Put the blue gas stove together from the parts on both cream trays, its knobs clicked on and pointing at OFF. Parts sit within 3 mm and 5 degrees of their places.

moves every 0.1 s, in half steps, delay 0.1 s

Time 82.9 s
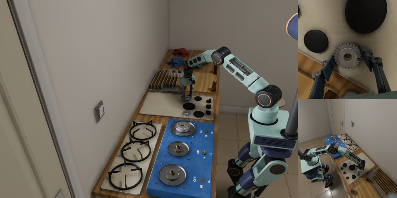C531 R567752673500600500421500439070e606641606

R500500500500500498490
R500500500500500498490
R500500500500500500490
hold
hold
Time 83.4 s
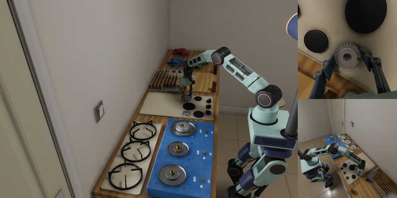C531 R567752674500600500421500439069e606641606

hold
hold
R500480500
R498460494500496500500
R492446468502482500500
R486442440500470500500
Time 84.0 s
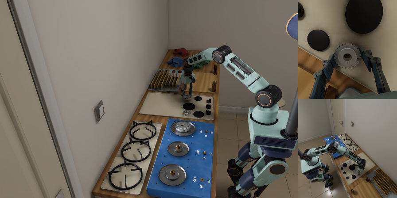C531 R567747672500600500423500436069e607638605

R480448418500466500500
R480464406500464498500
R480476402500462498500
R478480404498464498500
R478482402498464500500
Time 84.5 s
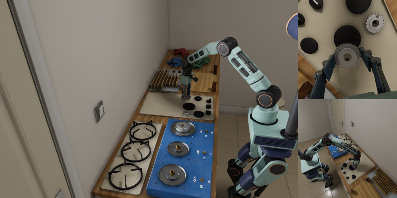C531 R561735646500600501452501412069e609618588

R478486402498464500500
R478486402498462498500
R476484402498462500500
R478484402500464500500
R478484402500464500500
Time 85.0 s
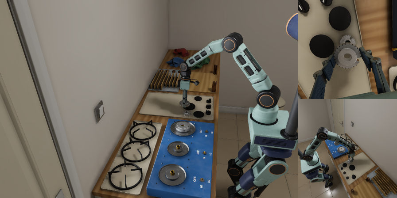C531 R554731619500600501485501401069e612609575

R478484400498464500500
R478484404498464498500
R478484404500464498500
R478484402500464500500
R480484402498464500500
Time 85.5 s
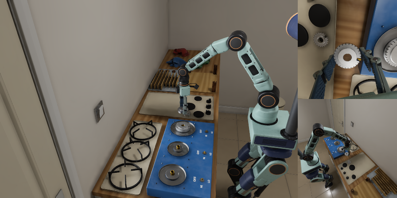C531 R548727592500600501520501402069e614604565

R478484402498462500500
R476486402498462500500
R478484400498464500500
R478484402500464500500
R478484402500464500500
